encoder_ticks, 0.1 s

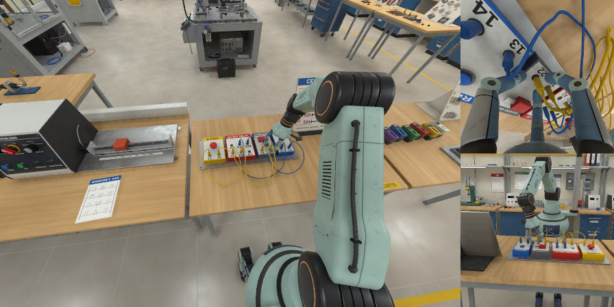R joints 16 44 83 19 57 -138, 518 -93 71, -10 27 -96, -33 90 28, 33, tips 0 -29 148, 19 12 147, -19 11 147. Torso joints 275. Base. Camera 45 200 715, 58 -8 -81, -14 -99 0
2228,2544,2992,2259,2697,481,33,0,-29,148,19,12,147,-19,11,147,275,0,0,2048

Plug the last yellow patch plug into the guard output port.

2193,2501,3056,2183,2605,551,31,0,-25,148,20,12,147,-20,11,147,275,0,0,2048
